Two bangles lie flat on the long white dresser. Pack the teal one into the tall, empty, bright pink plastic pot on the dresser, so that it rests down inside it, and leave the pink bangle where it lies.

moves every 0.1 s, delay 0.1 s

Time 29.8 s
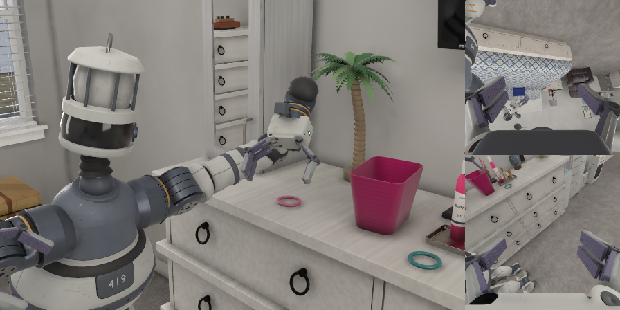C517 R433592399581557513503518402120e339606403 L522588486468565431588493453120e527598572

hold
L504502501501501498500
L510504502503504496497
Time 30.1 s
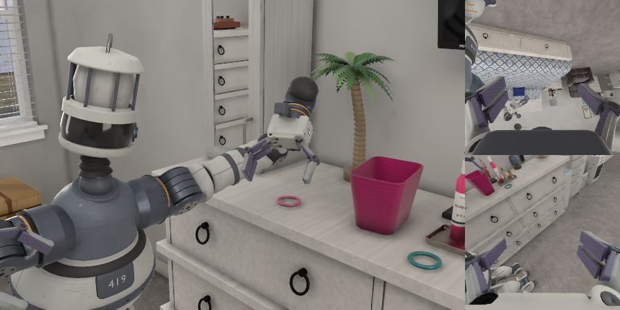C517 R433592399581557513503518402120e339606403 L522588486468565431588493453120e527598572

L517507502504507493500
L522510503506509491495
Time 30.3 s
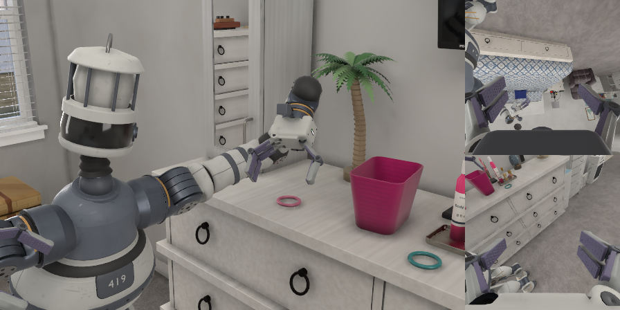C517 R433592399581557513503518402120e339606403 L526590486468569435585490448120e528597570

L527512504507510489500
L530513505508510487500
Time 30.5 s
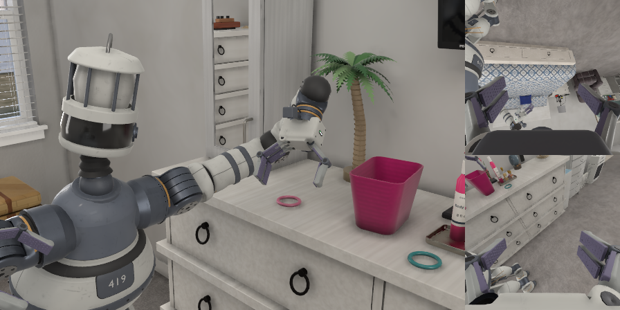C517 R433592399581557513503518402120e339606403 L530592487468573439581487443119e528596569

L530513505508511486497
L530513505508511486495
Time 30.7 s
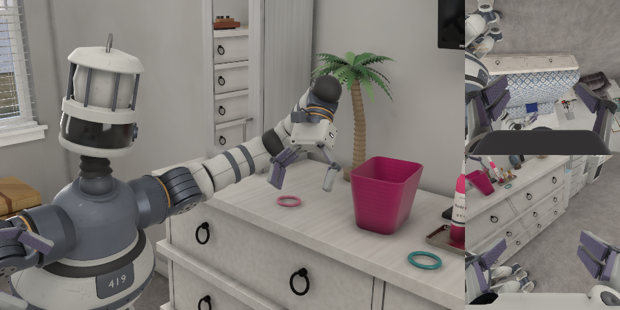C517 R433592399581557513503518402120e339606403 L536594488471578445575483436113e529594566

L531513504508511487500
L532513504508511486500
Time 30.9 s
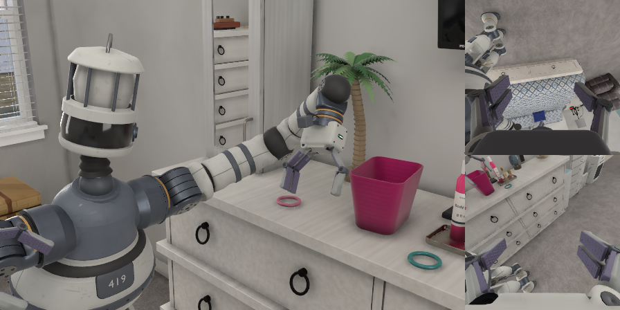C517 R433592399581557513503518402120e339606403 L542597489474584452567480429110e530592563

L531513505508511486500
L531513505509511486496
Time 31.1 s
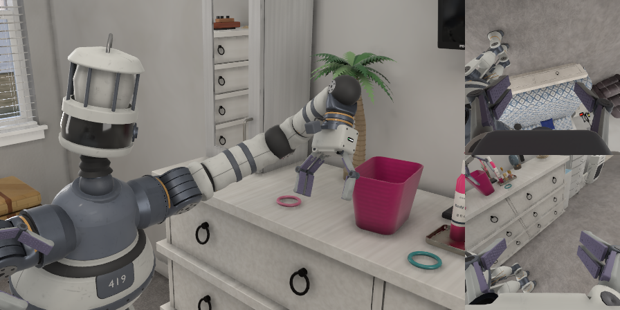C517 R433592399581557513503518402120e339606403 L549600490478588459559478422110e531590559

L531513505508511486500
L531513504508511486500
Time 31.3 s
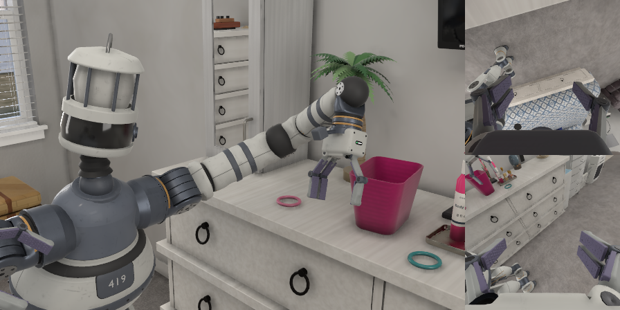C517 R433592399581557513503518402120e339606403 L557603491485593467547478415106e532588554

L531512505508511486500
L531512505508511486495
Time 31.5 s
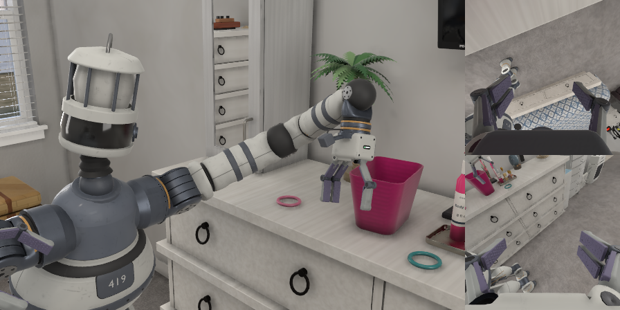C517 R433592399581557513503518402120e339606403 L562605492489595472541478411106e532587553

L532513505508511486500
L532513505508511486500
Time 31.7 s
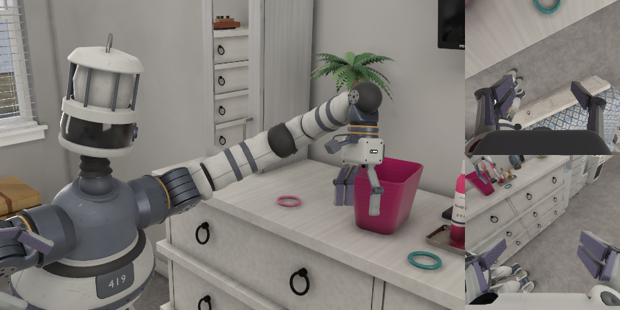C517 R433592399581557513503518402120e339606403 L570609493498598479528481406101e532586549

L532512505508511485500
L532511504508512485496
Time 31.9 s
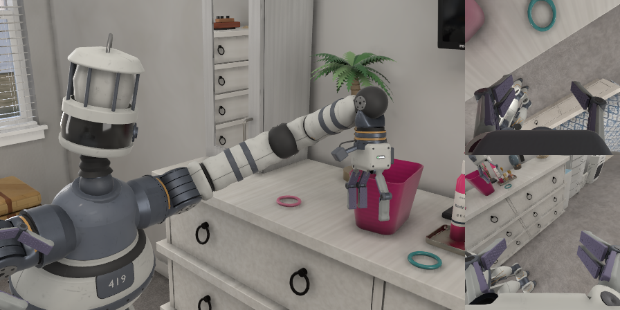C517 R433592399581557513503518402120e339606403 L575611494504599483521483404101e533586548

L532512504508512486500
L532512504508512486500
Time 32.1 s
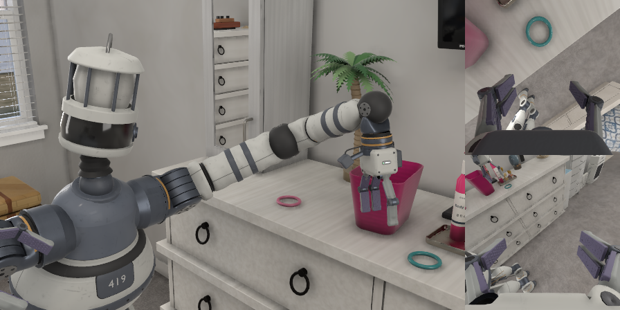C517 R433592399581557513503518402120e339606403 L582613495512599488511487401097e533586546

L532512504508511486500
L533512505508511486496
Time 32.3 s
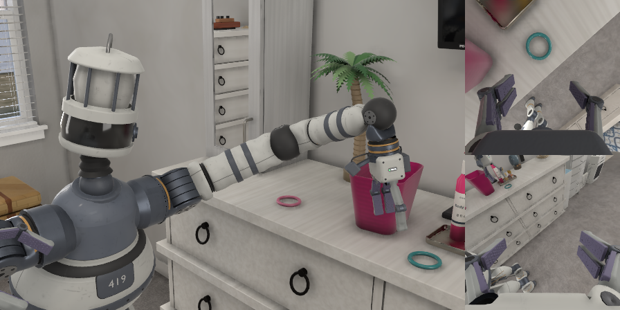C517 R433592399581557513503518402120e339606403 L588616496520598493501492400097e533586545

L531511504507511486500
L527509504506510487500
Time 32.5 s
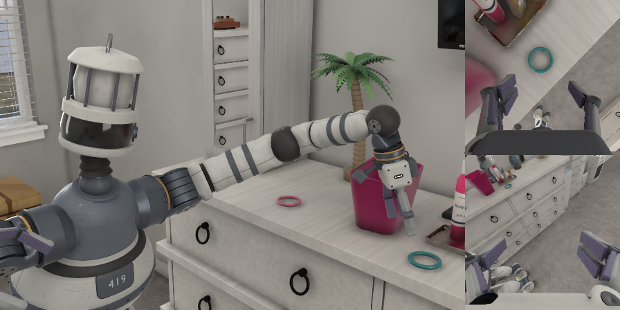C517 R433592399581557513503518402120e339606403 L595618497529596496493498400093e534587544

L521507503505508490500
L515505502503506493500
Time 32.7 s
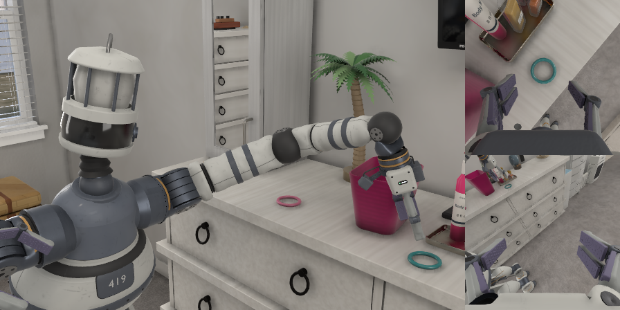C517 R433592399581557513503518402120e339606403 L600620498536593498486503401093e534588544

L510503501502503495500
hold
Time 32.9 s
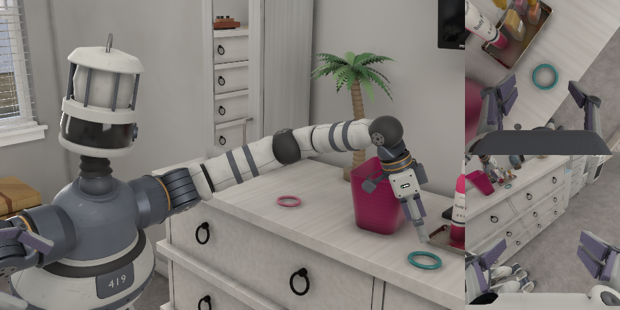C517 R433592399581557513503518402120e339606403 L603621498540592498482506402093e534589544

L502501500
hold
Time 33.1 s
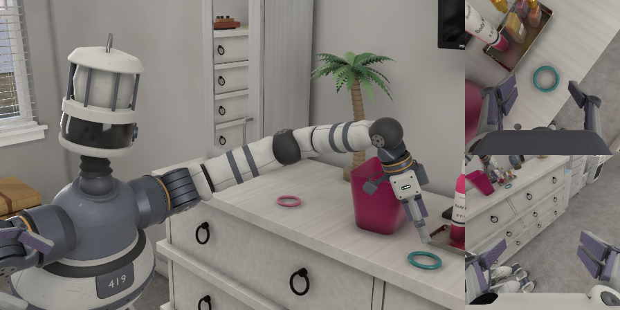C517 R433592399581557513503518402120e339606403 L604621498541591499482507402093e534589544

L500500500
hold
hold
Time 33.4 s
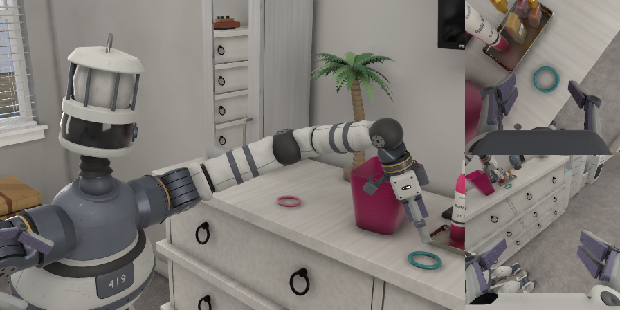C517 R433592399581557513503518402120e339606403 L604621498541591499482507402093e534589544

L501505499
L503513497
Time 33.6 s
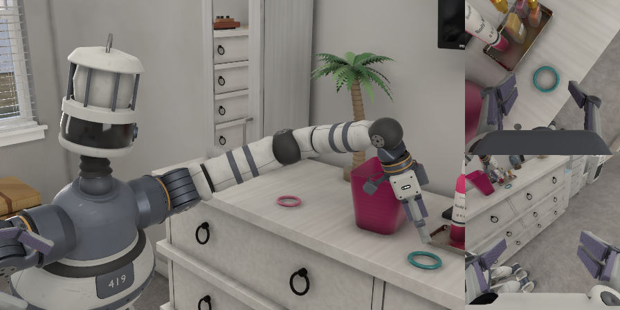C517 R433592399581557513504518402120e339606403 L604621498541591499482507402093e534589544

L505521496
L506524495500499500500
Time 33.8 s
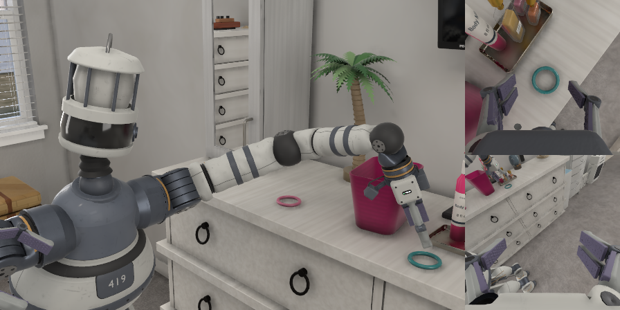C517 R433592399581557513503518402120e339606403 L605625497541591499482507402093e535590544

L506524497
L505522498e504512499
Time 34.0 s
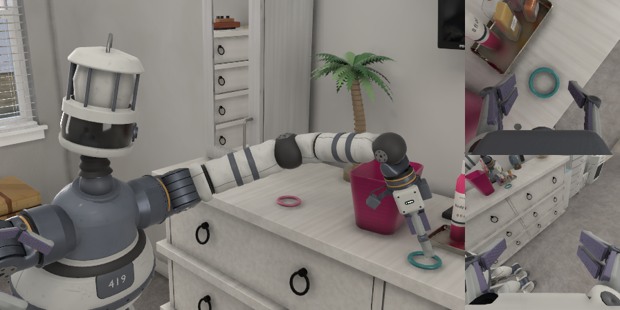C517 R433592399581557513503518402120e339606403 L606630496541591499483507402093e535591543

L504519499
L503516500
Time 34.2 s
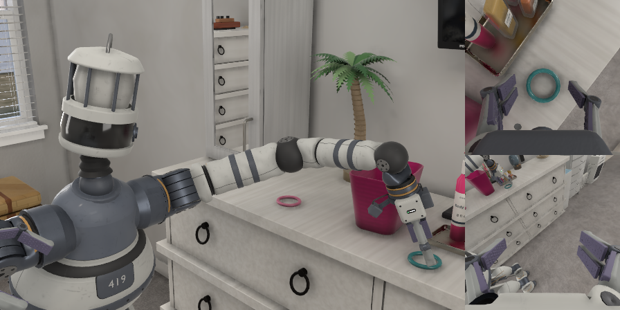C517 R433592399581557513503518402120e339606403 L607635496541591500483507402093e536594543

L503510500
L501505500
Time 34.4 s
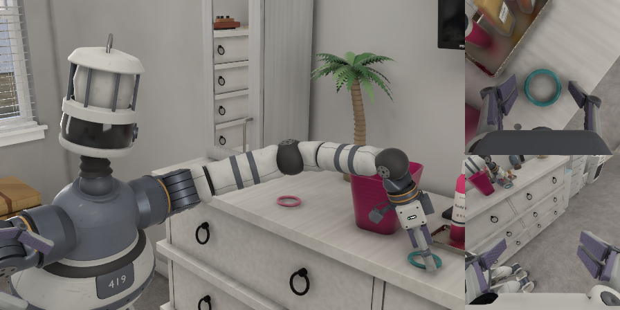C517 R433592399581557513503518402120e339606403 L608638496541591499483507402093e536595543

L500501500
L500500500500500500491
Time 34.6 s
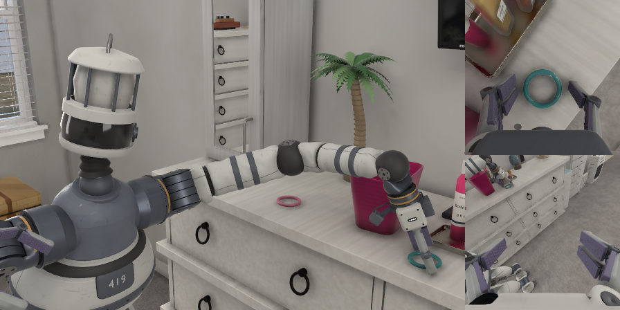C517 R433592399581557513503518402120e339606403 L608638496541591499483507402093e537596543

hold
L500500500
hold
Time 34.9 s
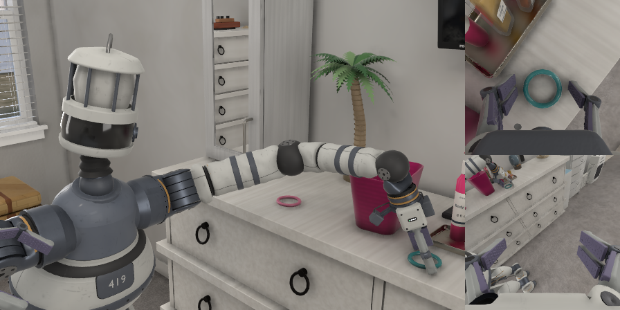C517 R433592399581557513503518402120e339606403 L608638496541591499483507402093e537596543

hold
hold
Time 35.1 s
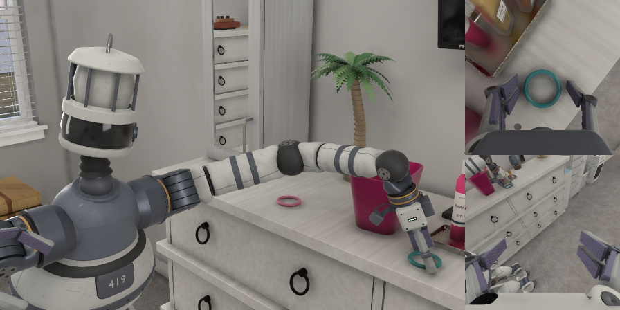C517 R433592399581557513504518402120e339606403 L608638496541591499483507402084e537596543

L500501500500500500477
hold
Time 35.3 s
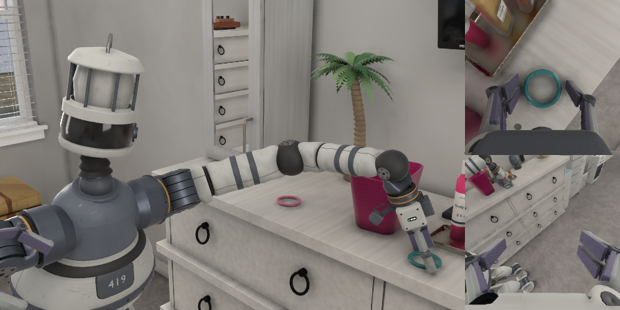C517 R433592399581557513504518402120e339606403 L608638496541591499483506402081e537596543

L501502502
hold
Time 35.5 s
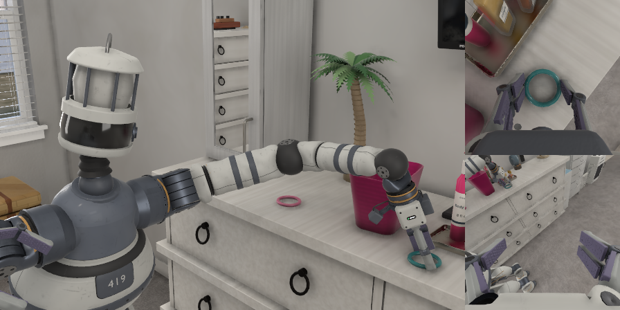C517 R433592399581557513504518402120e339606403 L608638496541591499483507402064e536596543

hold
L501503499500500500495
